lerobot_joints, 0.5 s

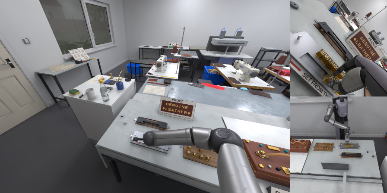R joints 94 27 61 100 -133 -71 110, 534 -50 46, 2 -1 -100, 94 -35 3, 9, tips 13 23 105, 14 52 106, 5 38 53, -8 36 47. Torso joints 812. Base. Camera 140 -1 673, 82 0 -57, 0 -100 0
{"j1.pos": 93.9, "j2.pos": 26.9, "j3.pos": 60.6, "j4.pos": 100.4, "j5.pos": -132.8, "j6.pos": -70.8, "j7.pos": 110.4, "grip.pos": 12, "thumb_x.pos": 13.0, "thumb_y.pos": 22.9, "thumb_z.pos": 104.8, "index_x.pos": 13.7, "index_y.pos": 51.7, "index_z.pos": 106.0, "middle_x.pos": 5.4, "middle_y.pos": 38.0, "middle_z.pos": 52.7, "ring_x.pos": -8.5, "ring_y.pos": 36.5, "ring_z.pos": 46.9, "t1.pos": 811.6, "forward.pos": 0.0, "left.pos": 0.0, "turn_left.pos": 0.0}

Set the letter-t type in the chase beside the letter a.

{"j1.pos": 102.8, "j2.pos": 48.1, "j3.pos": 56.7, "j4.pos": 116.2, "j5.pos": -134.1, "j6.pos": -68.4, "j7.pos": 102.6, "grip.pos": 26, "thumb_x.pos": 13.0, "thumb_y.pos": 16.3, "thumb_z.pos": 104.8, "index_x.pos": 12.5, "index_y.pos": 61.6, "index_z.pos": 105.1, "middle_x.pos": 5.4, "middle_y.pos": 37.5, "middle_z.pos": 60.6, "ring_x.pos": -8.4, "ring_y.pos": 34.5, "ring_z.pos": 53.9, "t1.pos": 809.9, "forward.pos": 0.1, "left.pos": 0.0, "turn_left.pos": 0.0}
